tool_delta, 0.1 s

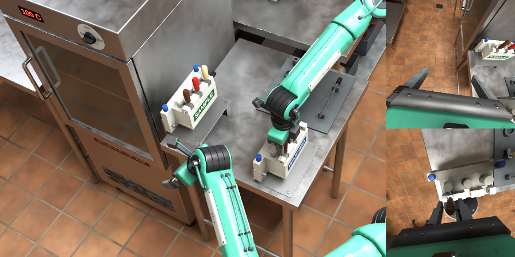R 74 1366 914, 0 100 1, 53 -1 85, 38. L -214 1232 778, -49 77 42, 65 0 76, 110. Camera 2398, -12 80 59, 99 15 0

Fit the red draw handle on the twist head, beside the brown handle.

R500500490 L500500500
